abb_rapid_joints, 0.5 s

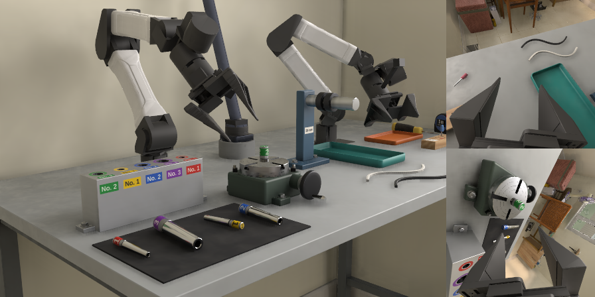R joints -1 -41 139 37 82 52, 308 -246 145, 71 12 -70, 50 61 62, 66. L joints -46 -39 157 35 44 116, 298 331 108, 73 -28 -63, -44 -89 -12, 75. Camera 1121 -933 316, -77 61 -20, 62 78 -2
T_ROB_R: MoveAbsJ [-0.7,-41.1,138.6,37.1,82.4,51.7], vmax, fine, tool0;
T_ROB_R: g_MoveTo 66.5;
T_ROB_L: MoveAbsJ [-45.9,-39.1,157.3,35.5,44.2,115.7], vmax, fine, tool0;
T_ROB_L: g_MoveTo 75.0;

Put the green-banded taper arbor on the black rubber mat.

T_ROB_R: MoveAbsJ [18.4,-33.9,133.4,36.1,95.7,24.4], vmax, fine, tool0;
T_ROB_R: g_MoveTo 45.5;
